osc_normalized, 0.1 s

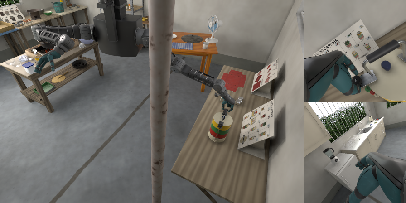R 503 -286 648, 81 17 -55, 13 -98 -12, 96, tips 15 -12 123, 21 106 124, 4 106 125, -13 107 122. L 119 900 234, 1 1 -100, -19 -98 -1, 16, tips 10 -24 125, 20 -67 126, 7 -44 71, -10 -42 62. Base. Camera 1248 593 1219, -72 -19 -66, -25 97 -1

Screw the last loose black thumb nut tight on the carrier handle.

[0.000, 0.000, 0.000, 0.000, 0.000, 0.000, -1.00, 0.000, 0.000, 0.000, 0.000, 0.000, 0.000, 0.000, 0.000, 0.000, 0.000, 0.000, 0.000, 0.000, 0.000, 0.000, 0.000, 0.000, 0.000, 0.76, -0.001, -0.023, -0.002, 0.002, 0.024, -0.006, 0.000, 0.000, 0.000, 0.000, 0.000, 0.000, 0.000, 0.000, 0.000]
